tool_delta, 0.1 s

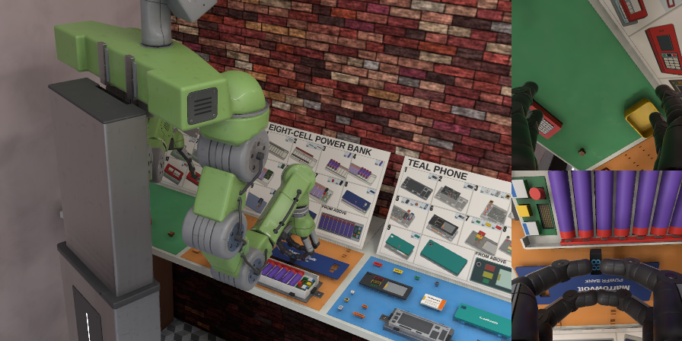R 149 980 1455, 6 99 12, -86 -1 52, 6, tips 19 -11 131, 18 11 131, -18 6 130, -18 -6 129. L -244 919 1811, 0 100 -1, 96 0 29, 126, tips 18 74 147, 18 -74 147, -18 -74 147, -18 74 147. Base. Camera 1029, 2 45 90, 100 -4 0

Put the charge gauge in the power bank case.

R529465500501501500494t500506497i500491495m500494497r500506497 L500500500500500500500 B500500500
